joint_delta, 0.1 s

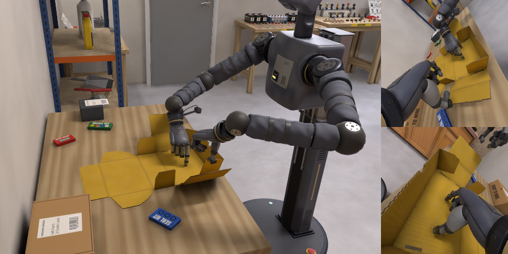R joints 54 19 -65 74 80 -63 -47, 537 13 16, 1 0 -100, 3 100 0, 56, tips 15 -2 124, 15 94 125, 6 43 74, -10 41 66, -22 39 59. L joints 58 63 -60 98 104 -55 -52, 543 250 157, 19 -9 -98, -30 94 -14, 28, tips 16 -17 107, 16 -77 107, 6 -44 74, -10 -40 66, -21 -39 59. Torso joints 679. Base. Camera 928 1199 778, -30 -84 -45, -95 32 4

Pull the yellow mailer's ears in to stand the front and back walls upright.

R489496497481500509485485t501507500i500498500m500500500r500500500l500500500 L540406485408452463487499t501499500i500501500m500500500r500500500l500501500 T499 B500500500
